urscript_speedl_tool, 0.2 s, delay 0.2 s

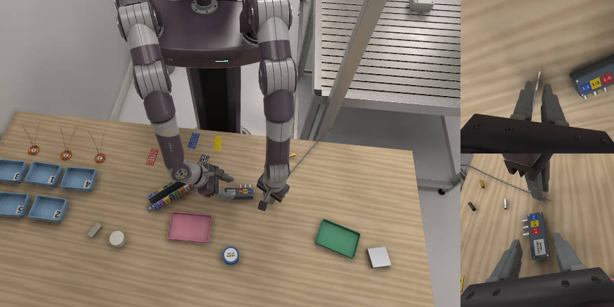R -29 1069 452, 67 74 1, 1 1 -100, 55. L 114 1104 432, -1 100 1, -80 -1 60, 19. Camera 1130, -2 88 48, 100 2 0

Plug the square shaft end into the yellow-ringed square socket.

speedl(in_tool([-0.038, 0.000, 0.045, 0.00, 0.00, 0.00]), a=5) # right
rq_move(106) # right
speedl(in_tool([0.001, 0.002, 0.009, 0.00, 0.00, 0.00]), a=5) # left
rq_move(204) # left
